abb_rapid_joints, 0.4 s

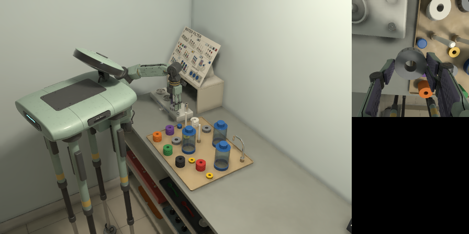R joints -54 107 62 117 -119 -105 118, 589 -62 164, -1 0 -100, -17 -99 1, 55. Torso joints 608. Base. Camera -608 -1247 1243, 59 57 -57, 70 -71 0
MoveAbsJ [-53.6,107.1,62.3,116.9,-119.1,-105.2,118.3], vmax, fine, tool0;
g_MoveTo 55.4;
Set_torso [608.4];
Set_base [0.0,0.0,0.0];

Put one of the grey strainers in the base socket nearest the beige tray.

MoveAbsJ [-61.8,106.9,69.6,110.6,-113.4,-102.2,135.5], vmax, fine, tool0;
g_MoveTo 49.0;
Set_base [-0.2,0.1,0.0];
